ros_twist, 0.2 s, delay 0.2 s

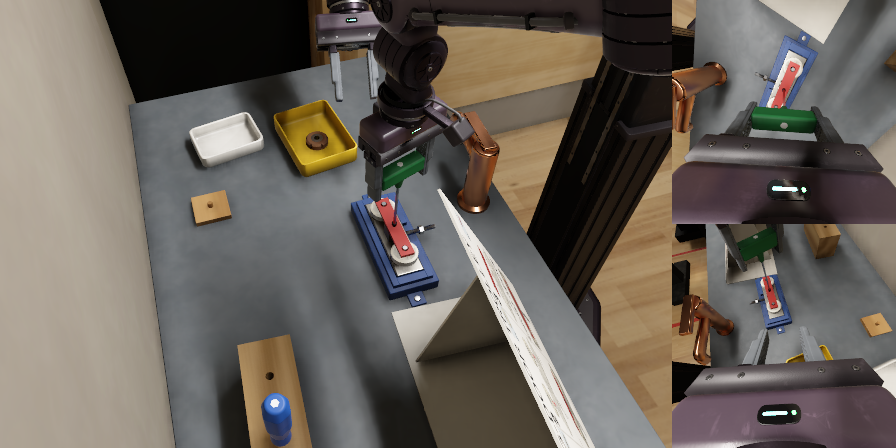R 409 -24 169, 11 75 -66, 99 -14 0, 44. L 398 165 161, 0 1 -100, 93 38 0, 75. Base. Camera 612 704 774, -14 -61 -78, -97 24 -2

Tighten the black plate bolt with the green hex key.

right_twist: {linear: {x: 0.000, y: 0.000, z: 0.000}, angular: {x: 0.00, y: 0.00, z: 0.00}}
right_gripper: {position: 0.044}
left_twist: {linear: {x: -0.001, y: -0.004, z: 0.000}, angular: {x: 0.03, y: -0.01, z: -1.94}}
left_gripper: {position: 0.066}
cmd_vel: {linear: {x: 0.000, y: 0.000}, angular: {z: 0.00}}
